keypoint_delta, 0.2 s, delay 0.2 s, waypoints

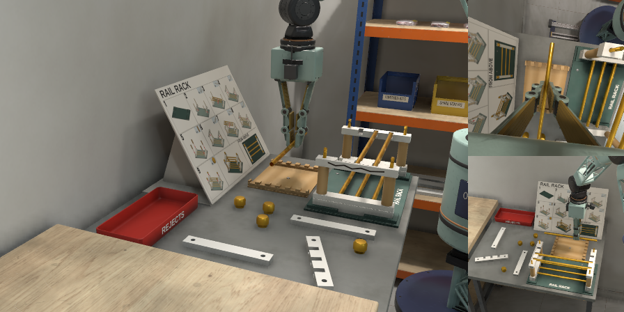R 174 407 1357, 3 100 0, 92 -3 -39, 10. Base. Camera 1316, 1 32 95, 100 -3 0

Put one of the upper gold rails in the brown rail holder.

R467565516502499497484501505 B500500500
